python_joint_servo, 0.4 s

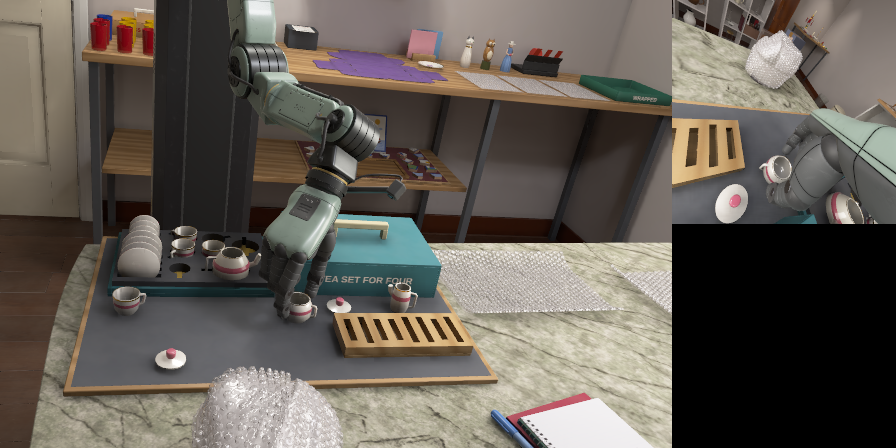R joints -12 20 75 -33 -78 64, 681 29 45, 0 0 -100, 64 -76 0, 33, tips 19 20 149, 20 93 150, 8 52 90, -13 49 79. Torso joints 694. Base. Camera 1435 -238 557, -84 34 -43, 31 94 14
arm.servo_j([-0.214, 0.352, 1.315, -0.573, -1.366, 1.118])
arm.gripper.move(0.033)
arm.move_thumb(0.019, 0.020, 0.149)
arm.move_index(0.020, 0.093, 0.150)
arm.move_middle(0.008, 0.052, 0.090)
arm.move_ring(-0.013, 0.049, 0.079)
torso.move(0.694)
base.move(0.000, 0.000, 0.000)

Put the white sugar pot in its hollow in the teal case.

arm.gripper.move(0.022)
arm.move_thumb(0.020, 0.028, 0.149)
arm.move_index(0.020, 0.085, 0.150)
